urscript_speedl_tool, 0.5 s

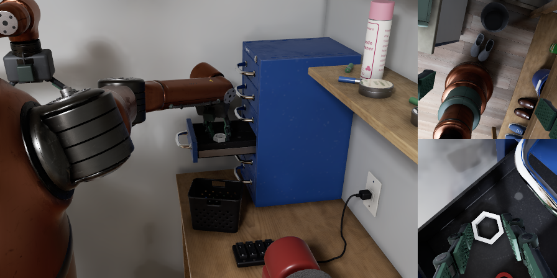R 26 610 1302, 15 88 45, 95 0 -31, 47. L -412 415 946, 0 100 0, 99 0 15, 138. Camera 823, -1 44 90, 100 2 0

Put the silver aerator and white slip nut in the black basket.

speedl(in_tool([-0.051, 0.014, -0.154, 0.00, -0.05, -0.02]), a=5) # right
rq_move(187) # right
speedl(in_tool([0.000, 0.000, 0.000, 0.00, 0.00, 0.00]), a=5) # left
rq_move(0) # left
